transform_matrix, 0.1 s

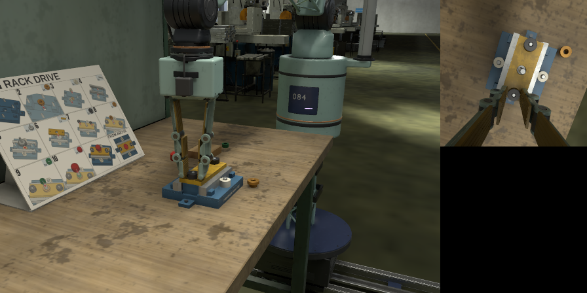R 1076 -25 82, 0 0 -100, -18 98 0, 30. Base. Camera 1848 388 401, -87 -39 -30, -41 91 1
matrix: -0.984 -0.178 0.003 1.076 -0.178 0.984 0.003 -0.025 -0.003 0.002 -1.000 0.082; gripper: 0.030
base: 0.000 0.000 0.000

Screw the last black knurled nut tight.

matrix: -0.983 -0.183 0.002 1.076 -0.183 0.983 0.003 -0.025 -0.003 0.003 -1.000 0.083; gripper: 0.041
